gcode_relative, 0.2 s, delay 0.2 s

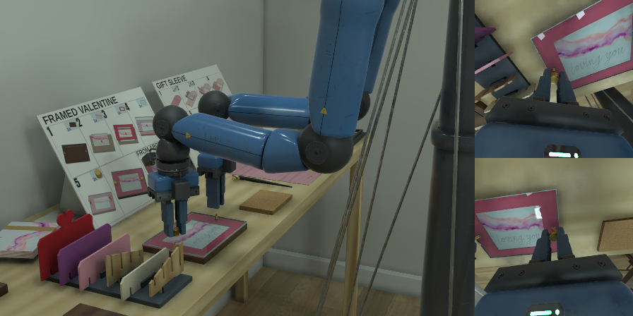R 410 -11 862, 0 0 -100, -5 -100 0, 17. L 431 172 862, 0 0 -100, -67 -74 0, 17. Base. Camera -93 1279 1371, 32 -91 -28, -94 -33 0

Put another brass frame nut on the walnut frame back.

T1 G91 G1 X0.0 Y0.0 Z-3.8 A0.0 B0.0 C0.0 S10.3
T2 G91 G1 X0.2 Y0.0 Z-3.5 A0.0 B0.0 C0.0 S10.6
